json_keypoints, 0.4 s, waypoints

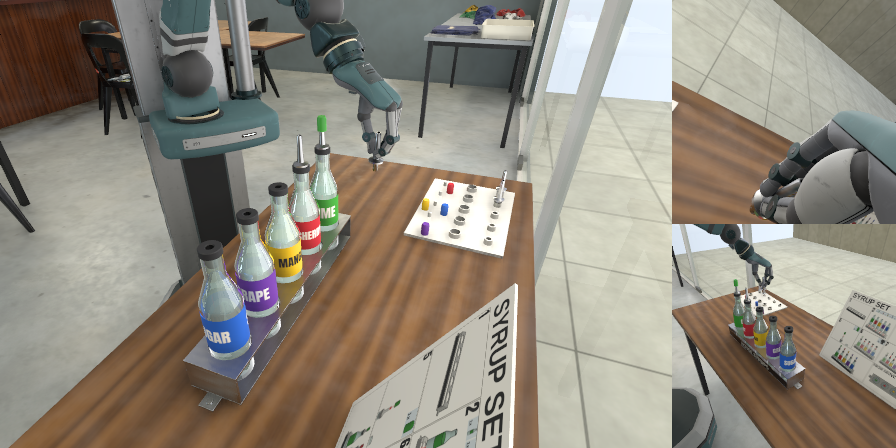R 602 196 249, 0 0 -100, 95 31 0, 0, tips 15 39 123, 24 51 125, 6 56 125. Base. Camera 1135 -167 506, -74 40 -54, 47 88 -1
{"arm": {"points": [601.5, 195.3, 369.0, 592.1, 192.4, 249.0, 611.1, 198.6, 249.1], "thumb": [15.3, 38.7, 123.4], "index": [24.0, 51.1, 125.0], "middle": [6.0, 56.0, 124.9]}, "base": [0.0, 0.0, 0.000]}

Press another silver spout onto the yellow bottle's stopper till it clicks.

{"arm": {"points": [605.4, 31.4, 416.4, 595.6, 30.6, 296.4, 615.6, 31.2, 296.4], "thumb": [15.3, 46.7, 121.4], "index": [23.0, 47.5, 123.3], "middle": [6.0, 49.0, 121.9]}}
